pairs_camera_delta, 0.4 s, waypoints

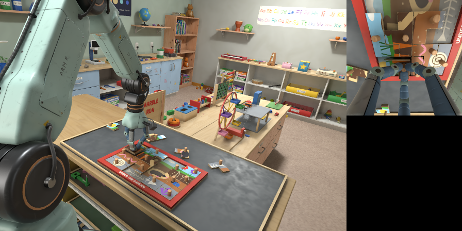R -148 116 875, -8 92 39, -93 8 -37, 7, tips 0 -12 147, 10 5 146, -10 5 146. Base. Camera 511, 8 -92 -39

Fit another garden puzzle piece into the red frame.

position x=+3 y=+1 z=-6 rotation rx=+2.0 ry=-1.4 rz=-1.0 grip=-7 thumb thumb_x=+0 thumb_y=+9 thumb_z=-4 index index_x=-7 index_y=-6 index_z=-5 middle middle_x=+7 middle_y=-5 middle_z=-4 | base forward=+0 left=+0 turn_left=+0.0
